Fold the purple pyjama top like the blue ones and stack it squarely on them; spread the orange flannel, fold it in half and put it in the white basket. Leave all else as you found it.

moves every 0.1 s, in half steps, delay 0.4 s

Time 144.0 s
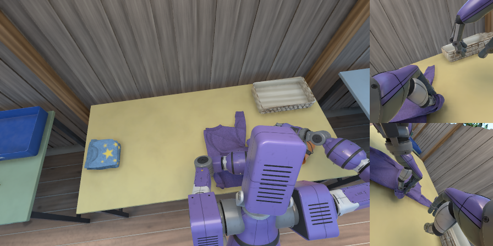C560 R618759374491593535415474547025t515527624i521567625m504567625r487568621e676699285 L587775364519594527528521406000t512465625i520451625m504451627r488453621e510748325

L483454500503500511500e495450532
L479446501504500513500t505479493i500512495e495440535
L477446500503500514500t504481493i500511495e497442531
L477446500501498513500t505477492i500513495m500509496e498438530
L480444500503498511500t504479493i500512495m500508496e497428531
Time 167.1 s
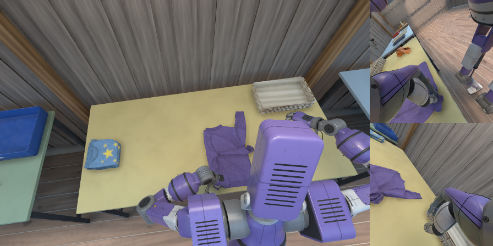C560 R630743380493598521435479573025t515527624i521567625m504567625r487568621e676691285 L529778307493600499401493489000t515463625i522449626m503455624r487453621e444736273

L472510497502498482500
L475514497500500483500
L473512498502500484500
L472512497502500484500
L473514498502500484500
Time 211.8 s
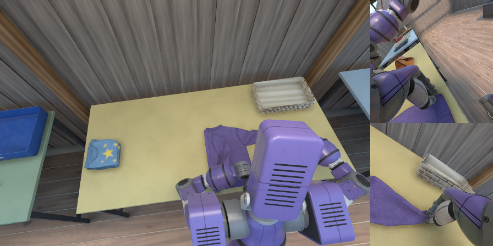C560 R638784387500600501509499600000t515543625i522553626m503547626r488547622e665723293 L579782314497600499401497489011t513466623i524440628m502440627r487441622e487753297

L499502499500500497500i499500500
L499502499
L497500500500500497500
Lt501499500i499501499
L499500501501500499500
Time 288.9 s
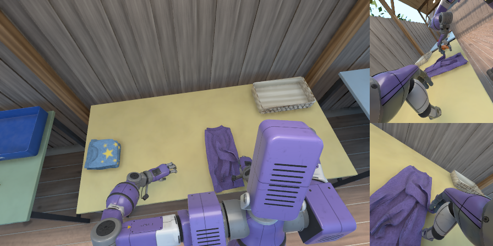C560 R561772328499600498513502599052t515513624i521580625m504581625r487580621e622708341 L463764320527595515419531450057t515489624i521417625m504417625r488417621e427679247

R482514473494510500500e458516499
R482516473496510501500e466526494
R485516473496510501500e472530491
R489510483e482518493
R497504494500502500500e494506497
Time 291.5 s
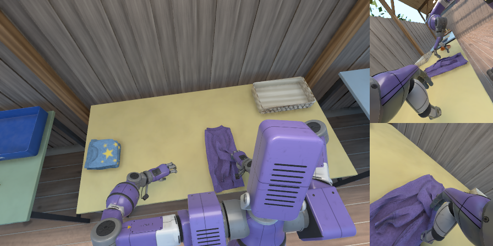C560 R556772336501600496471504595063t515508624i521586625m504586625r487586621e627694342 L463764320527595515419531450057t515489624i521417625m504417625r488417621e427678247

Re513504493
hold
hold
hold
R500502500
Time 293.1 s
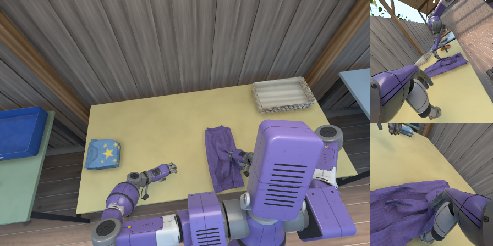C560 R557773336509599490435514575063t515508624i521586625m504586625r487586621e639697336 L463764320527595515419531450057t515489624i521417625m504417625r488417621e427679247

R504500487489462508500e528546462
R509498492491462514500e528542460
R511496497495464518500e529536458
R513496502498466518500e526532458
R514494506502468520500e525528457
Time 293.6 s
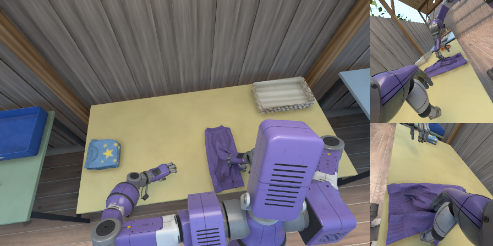C560 R557775331514597482416522549063t515508624i521586625m504586625r487586621e645709329 L463764320527595515419531450057t515489624i521417625m504417625r488417621e427678247

R517492509505470523500e525524457
R520492512508472523500e526520458
R521492513511476523500e523516461
R521494516511480520500e521512464
R521494516512484519500e516508468
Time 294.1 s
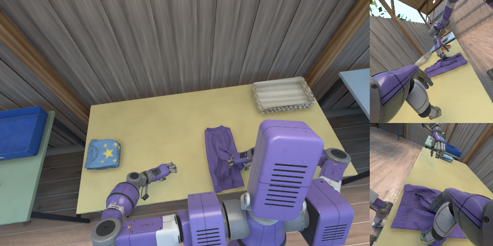C560 R559773330505598482402508518063t515508624i521586625m504586625r487586621e652719317 L463764320527595516419531450057t515489624i521417625m504417625r488417621e427678247

R518492516512488516500e516504471
R517494512511490514500e513504476
R514494512510492510500e510502482
R511496509507496507500e507502487
R506498506504498504500
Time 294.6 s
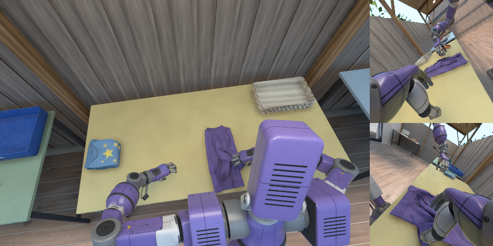C560 R564771334488599491401488497063t515508624i521586625m504586625r487586621e658722307 L463764320527595515419531450057t515489624i521417625m504417625r488417621e427678247

R503500503
hold
R500500500
hold
hold
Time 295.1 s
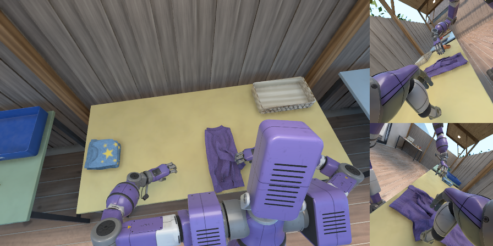C560 R567770337479598498403479489063t515508624i521586625m504586625r487586621e661723303 L463764320527595515419531450057t515489624i521417625m504417625r488417621e427679247

R500512500501498501500
R500530500500496503500
R499540499500494503500
R499540499500494503500
R501534499
R501524499
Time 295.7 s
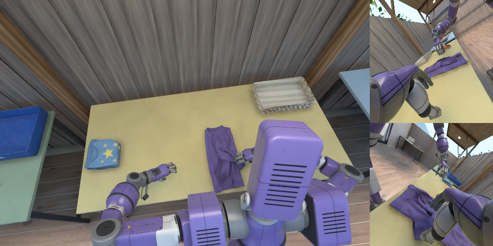C560 R567772337479598498403479489063t515508624i521586625m504586625r487586621e660723302 L463764320527595515419531450057t515489624i521417625m504417625r488417621e427679247

R500518500
R500516500
R500516500
R500516500
R500512500
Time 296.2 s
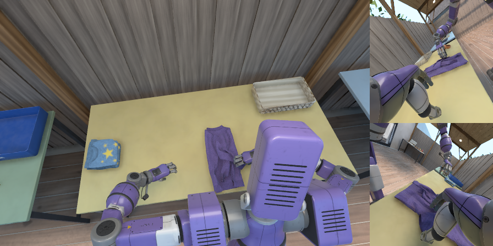C560 R567780337477597497404477486063t515508624i521586625m504586625r487586621e658727301 L463764320527595515419531450057t515489624i521417625m504417625r488417621e427679247

hold
R500502500
hold
Rt499501500i500498500m500499500r500498500
R499502501t500505500i500495500m500495500r500495500
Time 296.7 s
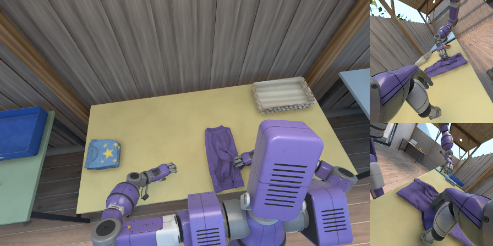C560 R567784337478597497404478486063t515508624i521586625m504586625r487586621e657729301 L463764320527595515419531450057t515489624i521417625m504417625r488417621e427679247

R500502503i500495500r500495500
R499502504t500505500i500495500m500495500r500495500
R499500504t499505500i500495500m500495500r500495500
R499500504t499504500i500495500m500495500r500495500
R500500506t499504500i500495500m500495500r500495500
Rt500504500i500495500m500495500r500495500
Rt500504500i500495500m500495500r500495500
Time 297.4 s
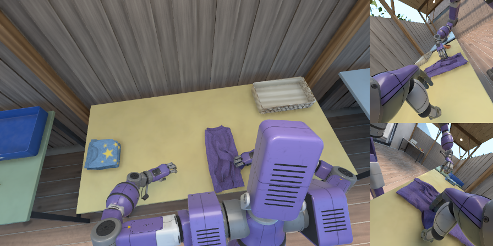C560 R567784337478597497404478486054t516512624i521580625m504581625r487581621e657729301 L463764320527595515419531450057t515489624i521417625m504417625r488417621e427679247

Rt500504500i500495500m500495500r500495500
Rt500504500i500495500m500495500r500496500
Rt500504500i500495500m500495500r500496500
Rt500504500i500495500m500495500r500496500
Rt500505500i500495500m500495500r500496500
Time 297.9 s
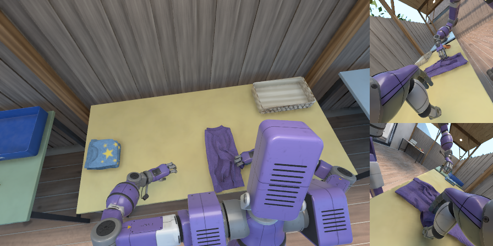C560 R567784338477597497404477486040t515518624i521573625m504573625r487573621e657730301 L463764320527595515419531450057t515489624i521417625m504417625r488417621e427679247

R501498501t500505500i500495500m500495500r500496500
Rt500505500i500495500m500495500r500496500
Rt500505500i500495500m500495500r500496500
R501500499t500505500i500495500m500495500r500496500
R501498499t500505500i500495500m500495500r500495500
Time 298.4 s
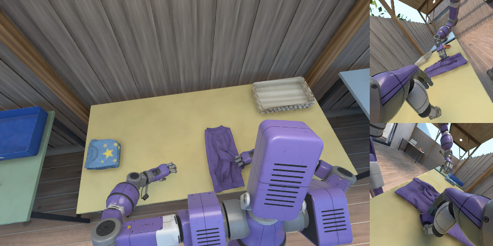C560 R567784338478597497404477486026t515524624i521565625m504565625r487567621e657729301 L463764320527595515419531450057t515489624i521417625m504417625r488417621e427679247

Rt500505500i500495500m500494500r500495500
Rt500505500i500494500m500494500r500495500
Rt500505500i500494500m500494500r500495500
R500498500t500505500i500494500m500494500r500495500
Rt500506500i500494499m500494500r500495500
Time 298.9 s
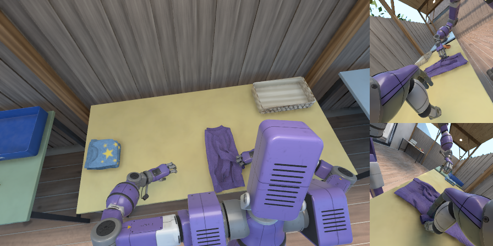C560 R567783338478597497404477486012t515531625i521558626m504558626r487560621e657729301 L463764320527595515419531450057t515489624i521417625m504417625r488417621e427679247

Rt500507499i500494498m500494499r500495500
Rt500509499r500495500
Rt501514496i499492497m500494497r500495500
Rt503527490i498485494m501491495
Rt505538481i497478489m502487492
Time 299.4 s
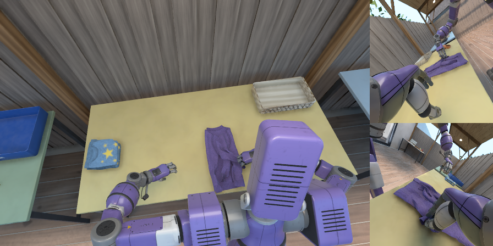C560 R567783338478597497404477486002t515535626i521552626m504551627r487553622e657729301 L463764320527595515419531450057t515489624i521417625m504417625r488417621e427679247

Rt505538481i496478489
Rt505537481
hold
Rt506536482i497478489
hold
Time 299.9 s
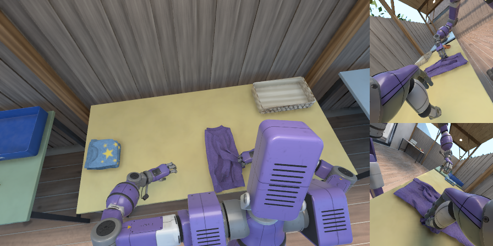C560 R567783338478597497404477486000t514538625i523549625m502549626r487547622e657729301 L463764320527595515419531450057t515489624i521417625m504417625r488417621e427679247

Ri497478489
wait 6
R499494499
R496488496501502499500
R494486494
R493486493499504499500
R493486496499504499500
R493486496
R497492497501502499500
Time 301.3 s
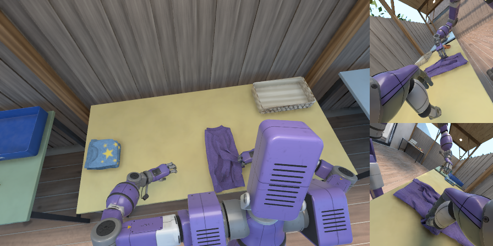C560 R567782338478598497403478486000t513538625i521549625m502549626r487547622e658729301 L463764320527595515419531450057t515489624i521417625m504417625r488417621e427679247

hold
hold
R500500500
hold
hold
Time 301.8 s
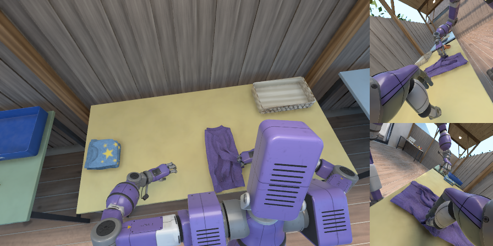C560 R565779337479598498403479489000t513538625i521549625m502549626r487547622e658728302 L463764320527595515419531450057t515489624i521417625m504417625r488417621e427679247

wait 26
R493498493500506500500
R485496484499512499500
R482496481499516499500
R482496481501516499500
R483496480501516499500
R482496481500516500500
R483500483499516499500e497506494
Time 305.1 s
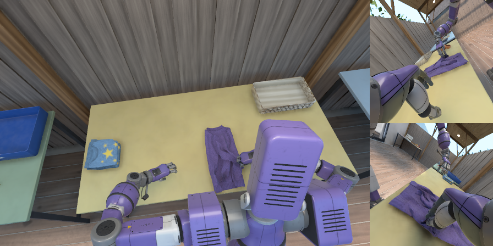C560 R564778335480598498402480493000t513538625i521549625m502549626r487547622e658728301 L463764320527595515419531450057t515489624i521417625m504417625r488417621e427679247

R483502486500514497500e496508496
R483504486500514497500
R485506484500516497500
R485506484500516497500
R485506487500516497500
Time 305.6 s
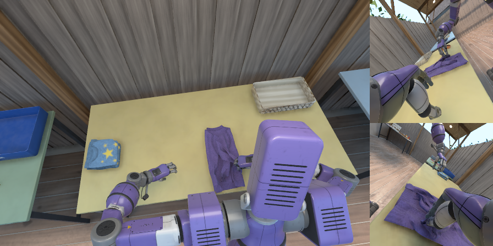C560 R559778330481598501402481508000t513538625i521549625m502549626r487547622e659729299 L463764320527595515419531450057t515489624i521417625m504417625r488417621e427679247

R489510491500512497500
R493514493499510496500
hold
R499504499500502500500
hold
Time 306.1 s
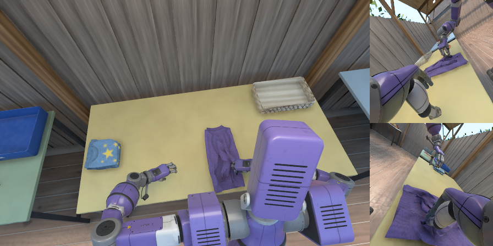C560 R555779327484599504404484522000t513538625i521549625m502549626r487547622e656734296 L463764320527595515419531450057t515489624i521417625m504417625r488417621e427679247

hold
hold
R496500499
R490500496
R487500496
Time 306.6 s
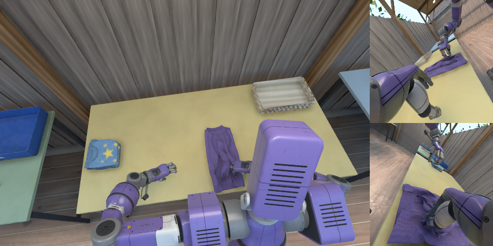C560 R554781326486599504405485526000t513538625i521549625m502549626r487547622e654737294 L463764320527595515419531450057t515489624i521417625m504417625r488417621e427679247

R489500497
hold
R499500499
hold
hold
hold
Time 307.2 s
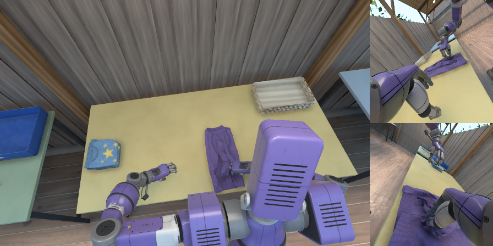C560 R552781325486599504405485526000t513538625i521549625m502549626r487547622e652739295 L463764320527595515419531450057t515489624i521417625m504417625r488417621e427679247

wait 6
Rt505526488i498488494m503495496r500505501
Rt503503497i500508501m501510499r499516501
Rt502484500i500520500m501523501r499522501
Rt502480500i501522499m501518499r500522500
Rt501480501i500519499m501514499r501511499
Rt500491500i500509500m501506499r501506499
Rt500498500i500502500
hold
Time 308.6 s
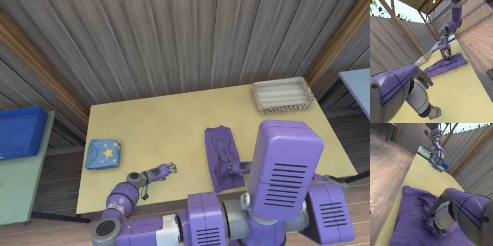C560 R552781325486599504405485526004t514538623i521556626m503558626r486561623e652739294 L463764320527595515419531450057t515489624i521417625m504417625r488417621e427679247

Rt500501500i500499500
hold
R500498500
hold
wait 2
R500498500
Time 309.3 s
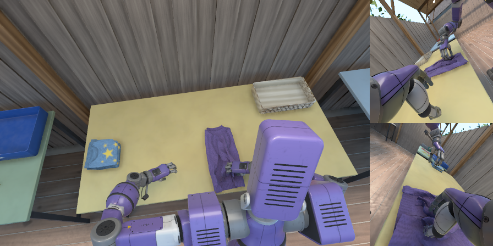C560 R552781325486599504405485526038t515520624i521573625m504573625r487574622e652739294 L463764320527595515419531450057t515489624i521417625m504417625r488417621e427679247

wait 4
R500498500
hold
hold
hold
R500494503
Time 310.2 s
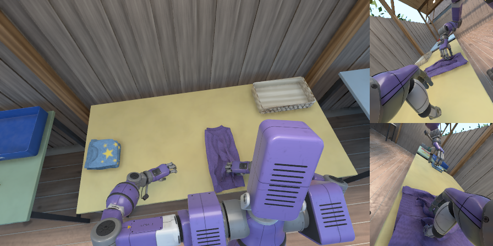C560 R552780325486599504405485526038t515520624i521573625m504573625r487574622e652739295 L463764320527595515419531450057t515489624i521417625m504417625r488417621e427679247

R501486504
R503482506
R503482506
R500484508500502500500
R500486511500506500500
R500488511500506500500
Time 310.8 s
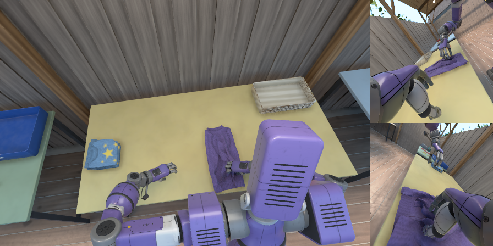C560 R552779325486599504405485526038t515520624i521573625m504573625r487574622e652738295 L463764320527595515419531450057t515489624i521417625m504417625r488417621e427679247

R500488511500506500500
R500488511500506500500
R500488511500506500500
R500492508
hold
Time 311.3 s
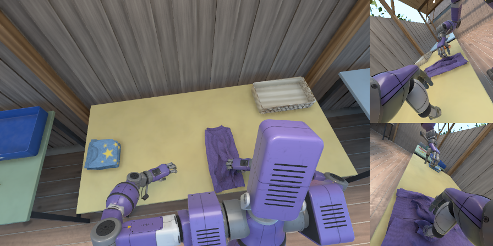C560 R552775328486599505405485529038t515520624i521573625m504573625r487574622e652738297 L463764320527595515419531450057t515489624i521417625m504417625r488417621e427679247

hold
hold
B496500500
B483500500
B467500500
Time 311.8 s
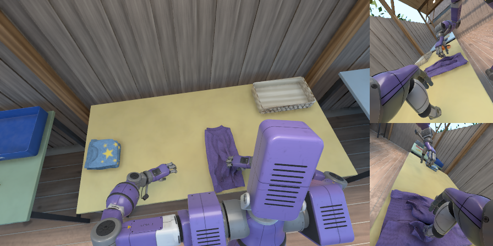C560 R552772330486599505407485533038t515520624i521573625m504573625r487574622e652738298 L463764320527595515419531450057t515489624i521417625m504417625r488417621e427679247

B456500501
B455499501
B462499501
B477500500
hold
hold
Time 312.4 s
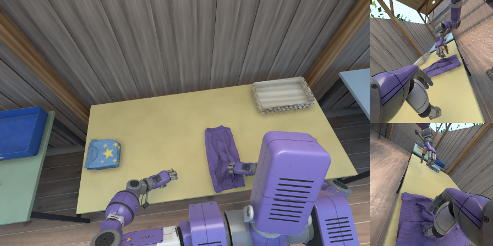C560 R553772318486599505407485533038t515520624i521573625m504573625r487574622e653738286 L464764308527595515419531450057t515489624i521417625m504417625r488417621e428679236

hold
hold
hold
hold
hold
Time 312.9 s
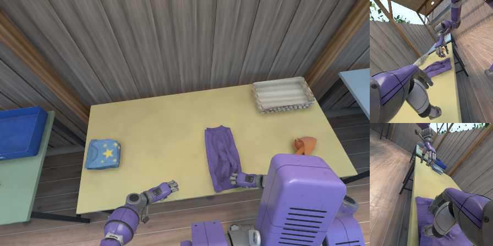C560 R554772307486599505407485532038t515520624i521573625m504573625r487574622e654738275 L465764297527595516419531450057t515489624i521417625m504417625r488417621e429678224

R502496526499506499500t500497500i500503500m500503500r500503500 L511496531499494501500t500497500i500503500m500503500r500503500
R505490551499512496500 L524492560499488504500t500495500i500505500m500505500r500505500
R506488564497514494500 L531492576497484506500t500495500i500505500m500505500r500505500
R506488564497516494500 L528492576497484506500t501500500i500501500m500501500r500504500
R506486561499516496500 L528490573497484506500t501493500i500504500m500502500
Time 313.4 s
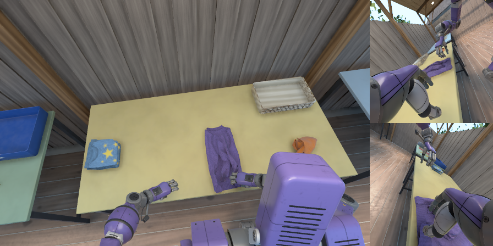C560 R555772308486599505407485532038t515520624i521573625m504573625r487574622e654738276 L465764297527595515419531450057t515489624i521417625m504417625r488417621e429679225

R506488561499516496500 L530490571497484506500t500499500i500502500m500502500
R507490568497520497500 L537494576496482504500t500495500i500503500
R507490574497524497500 L542498579496478504500t499501500i501500500
R507490577499526496500 L547500580496476504500i500499500
R507490577500526497500 L548500579497478506500i500499500
